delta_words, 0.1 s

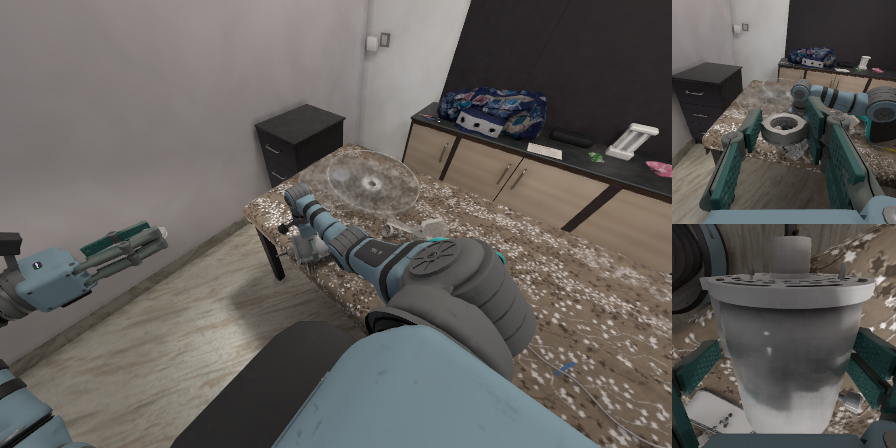R -88 649 479, 9 100 -4, -35 7 93, 120. L -349 317 259, 57 16 81, 82 -10 -56, 45. Camera 702, 0 74 67, 100 0 0

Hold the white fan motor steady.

R right 1 down 11 tipleft 1 L right 0 close 9
